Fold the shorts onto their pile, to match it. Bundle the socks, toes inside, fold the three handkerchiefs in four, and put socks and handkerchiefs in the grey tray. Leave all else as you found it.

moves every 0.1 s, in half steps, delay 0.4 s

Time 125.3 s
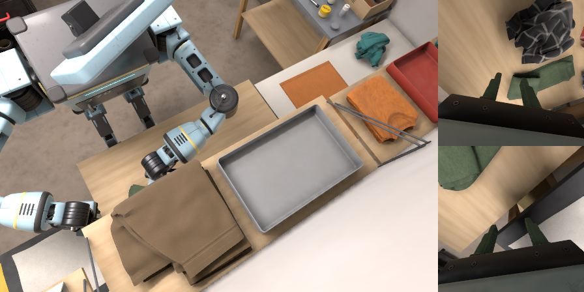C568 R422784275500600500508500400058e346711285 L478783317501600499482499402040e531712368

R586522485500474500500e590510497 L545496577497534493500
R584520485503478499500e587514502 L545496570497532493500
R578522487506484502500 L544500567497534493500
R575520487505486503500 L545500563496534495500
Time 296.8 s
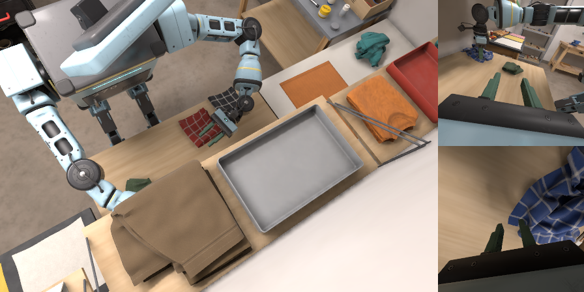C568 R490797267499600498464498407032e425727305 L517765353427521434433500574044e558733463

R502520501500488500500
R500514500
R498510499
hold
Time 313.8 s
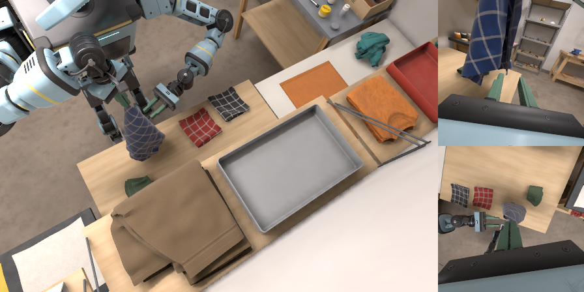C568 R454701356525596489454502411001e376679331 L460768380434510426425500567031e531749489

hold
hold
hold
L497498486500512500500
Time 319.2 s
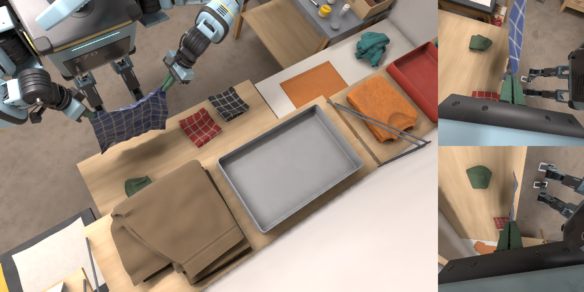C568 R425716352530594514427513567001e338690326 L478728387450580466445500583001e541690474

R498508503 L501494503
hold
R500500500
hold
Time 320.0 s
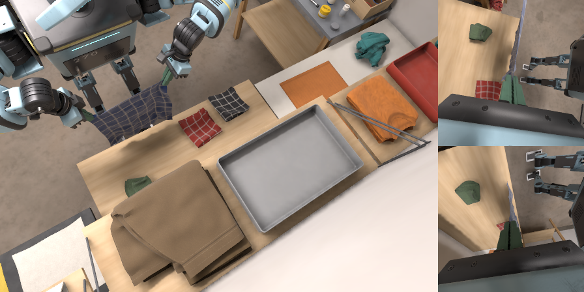C568 R422723353529594519446500584001e334693326 L479723389460588475447500585001e539683470

hold
R500500500
hold
L500500500
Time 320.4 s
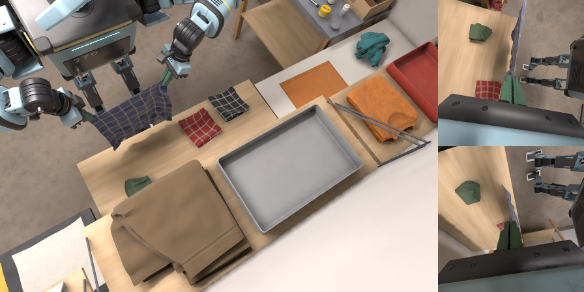C568 R422723353529594519446500584001e334693326 L479723389460588475447500585001e539683470

hold
hold
hold
hold
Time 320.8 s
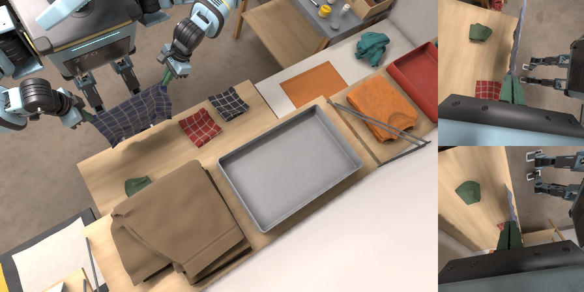C568 R422723353529594519446500584001e333693326 L479723389460588475447500585001e539683470

hold
hold
hold
hold
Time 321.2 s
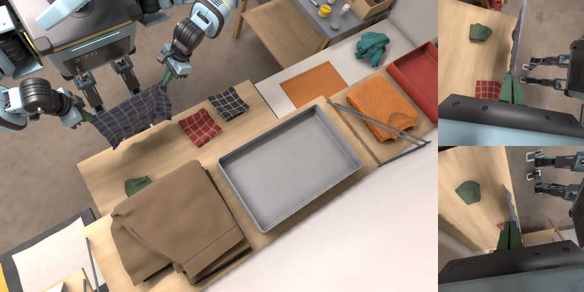C568 R422723353529594519446500584001e333693326 L479723389460588475447500585001e539683470

hold
R492502512 L492502512
R485504523 L485504523
R476508537500502500500 L478508538
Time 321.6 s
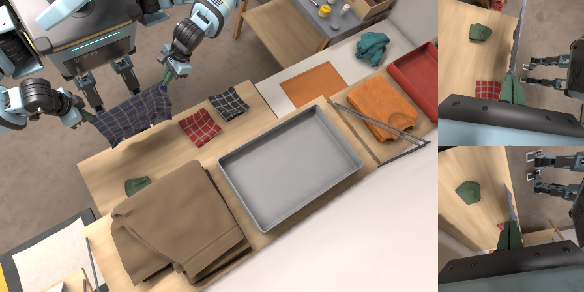C568 R422723353529594519446500584001e334693326 L479723389460588475447500585001e539683470

R472518544 L473518545
R475534539e478500507 L478534538
R482548527e479490510 L484550528502500501500
R490556515e485490509 L489558517
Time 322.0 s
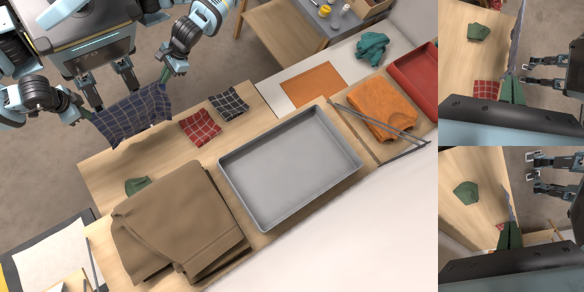C568 R420724357529594518446500584001e332693327 L477724393460588475447500585001e539683471

R495560508e490498505 L495560508
R498562503e497510501 L499560502
R501562498e499518494 L501560498
R502560494 L503560495
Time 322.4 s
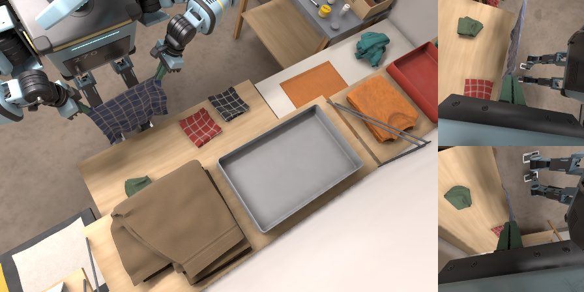C568 R415732364529594518447500585001e327693328 L472732400460588475447500585001e540686476

R504560491 L507560490
R509560487 L509560487
R512556482 L512556482e503514481
R516548472 L519550472
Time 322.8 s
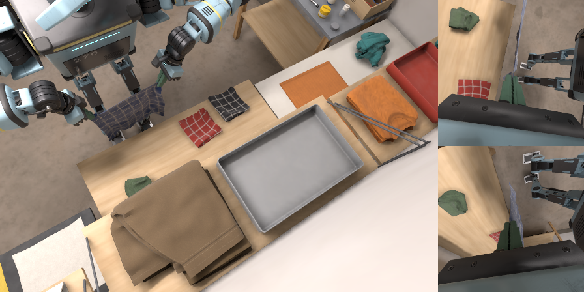C568 R415746365529594519447500585001e326695328 L472746401460588475447500585001e541691475

R521544464 L524542463
R526538457 L527536458
R528532454 L528530454
R528528454e523506494 L528528454
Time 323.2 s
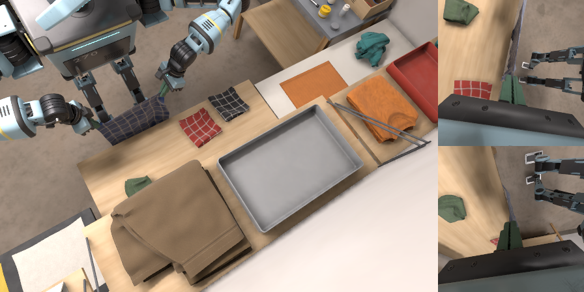C568 R417759361529594519447500585001e327701327 L474759397460588475447500585001e542696471

R529526452 L529526452
R531524453 L531524453
R531524453 L531524453
R531522449 L530522450
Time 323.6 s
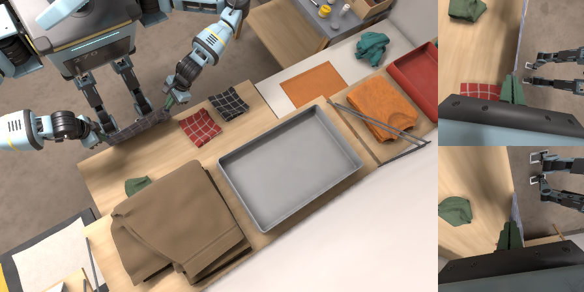C568 R422766353529594519447500585001e331706326 L479766389460588475447499585001e542699465

R531520449 L531520449
R530518450 L530518450e491508463
R530518450 L531516449e489508462
R531514449 L533514450e490512465
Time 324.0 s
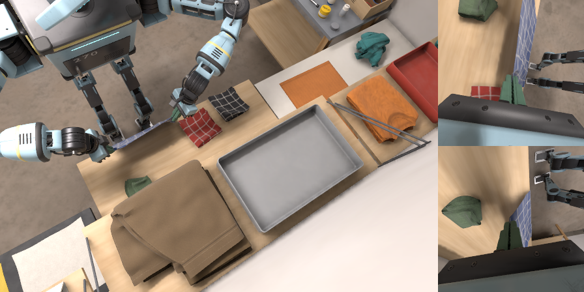C568 R430773341529594519447500585001e337708324 L487773377460588475447499585001e541702458

R534512448 L533512450e488514463
R531512449 L531512449e487516465
R532508447 L532508447e485514461
R532510447 L531510449e483514460
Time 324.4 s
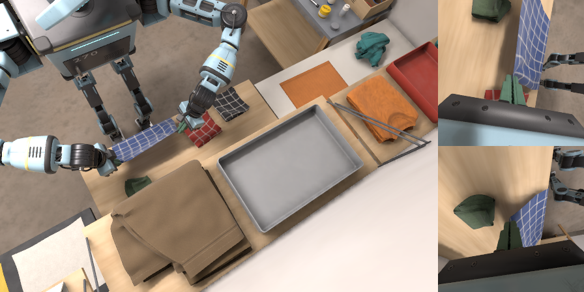C568 R437776330529594519447500585001e344711323 L494776366460588475447500585001e540705450

R530508450 L531508449
R525504459 L526504457
R519504472 L519504472
R510502485 L509500487
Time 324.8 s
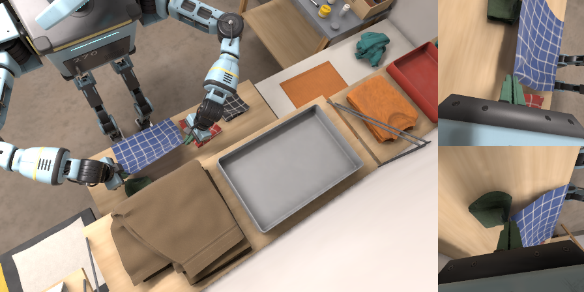C568 R444779318529594519447499585001e352713323 L501779354460588476447499585001e537708442

L502500497499500502500
hold
hold
hold
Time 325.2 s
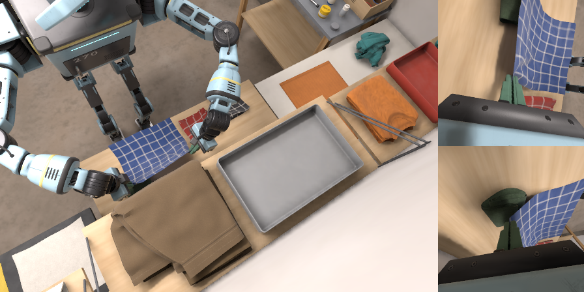C568 R449780310529594519447500585001e360715323 L506780346460588475447500585001e533711434

hold
hold
hold
hold
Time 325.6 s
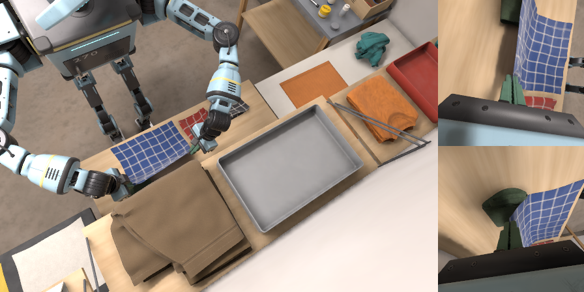C568 R449780310529594519447500585001e361715323 L506780346460588475447500585001e533712434

R496502509496500499500 L496504509498500496500
R489506521492500497500 L490508520494500494500
R480510535491500496500e463490498 L482510531493500493500
R474512543489500495500e461488498 L478512541491500492500
R475512546486500493500 L476512544488498490500
R474512547486500493500 L476510544487498487500
R472508546483500493500 L475508546487500487500
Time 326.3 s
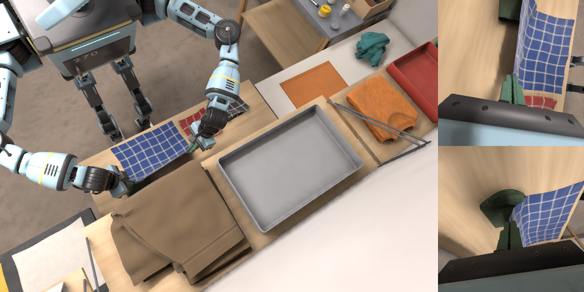C568 R448781312530594516447503585001e358715323 L505781348462589473447503585001e534711436

R472506546483500493500 L475508546487500487500
R472508546483500493500 L475508546487500487500
R473510545483502493500e472502503 L473510545487500487500
R475512541484502495500e478514505 L477512540487498487500e510528533
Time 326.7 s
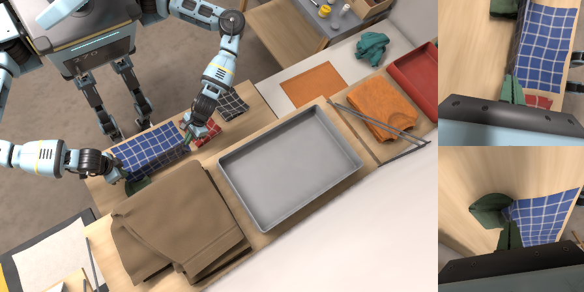C568 R442784323535594504447516583001e349713323 L499783358471589464447516583001e538708445

R479516539486500496500e472554510 L479514536489498488500e508550536
R480522537487500494500e464594522 L480520535490498489500e504558534
R479526536486502493500e463606531 L481526533490498489500e499574538
R477532535484502495500e467600536 L480532535489498488500e494594546
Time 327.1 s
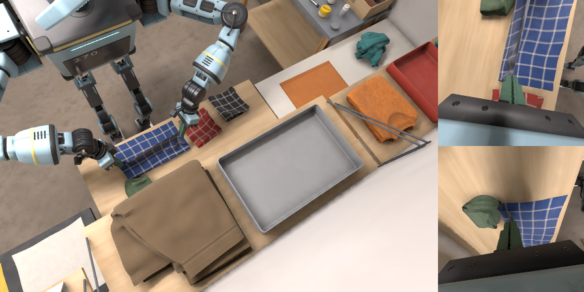C568 R435786333540591491449530581001e341713324 L493786368480587455449530581001e540706453

R478534533486502496500e472586539 L483536534489498488500e485596548
R481540533489500495500e474574540 L485540531490498489500e482586543
R482544531492500495500e475560539 L484544528493498493500e479572536
R485542526493500496500e481546533 L487542523494498494500e479556532
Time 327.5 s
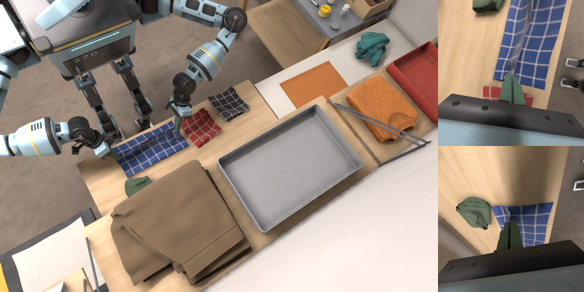C568 R431791342544588482451540577001e334730328 L488790376488585449451540578001e541719461

R490532520495500497500e486532525 L492534516e482544524
R495520511497500498500e493520514 L495522508497500498500e487528516
R497510505 L498510503e493514507
R499502502
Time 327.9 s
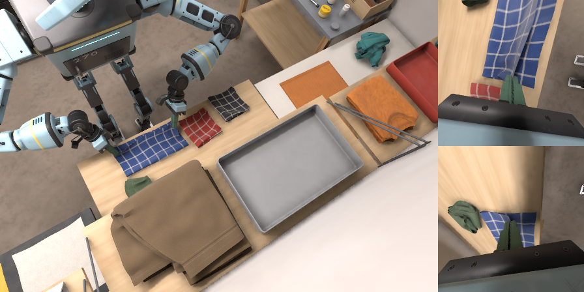C568 R426800348547585475453548574001e328746336 L485800383494582443453548574001e538738470

R500500500
hold
hold
R497500505504500505500 L497500505506498502500
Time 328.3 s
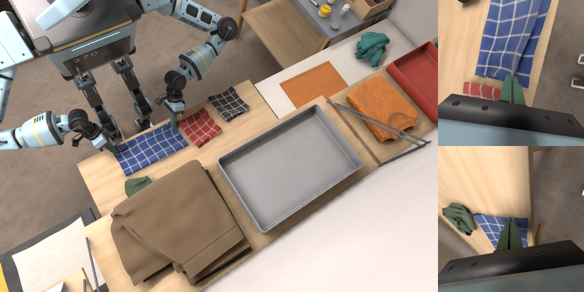C568 R425803351548584473454550573001e326751340 L484803384496581442454550573001e535744474

R493500510509500508500e503506502 L493500510512498503500e497504493
R493500510511502509500e504510505 L495500508514498504500e497506493
R493500510511502509510e507510504 L495502508514498504510e495506492
R493500510513502513500e512512503 L495500508520498506500e496508488
R493498510518502516516e518514502 L493500510525498509517e495510482
R496498509521502519500e521518504 L495500508525498509500e496506476
